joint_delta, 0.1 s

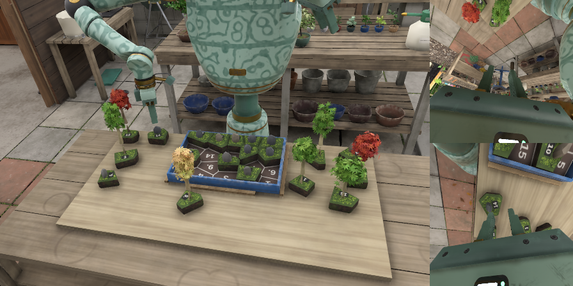R joints 86 66 -124 131 75 -69 158, 296 -276 138, 9 5 -99, 90 43 11, 30. L joints 142 42 -125 120 -102 133 -40, 293 275 462, -29 40 -87, -81 -59 -1, 32. Torso joints 515. Base. Camera 1210 227 794, -75 -24 -62, -24 97 -9

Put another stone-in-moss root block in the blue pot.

R499507497501547463509500 L501500500500500501499500 T499 B500500500
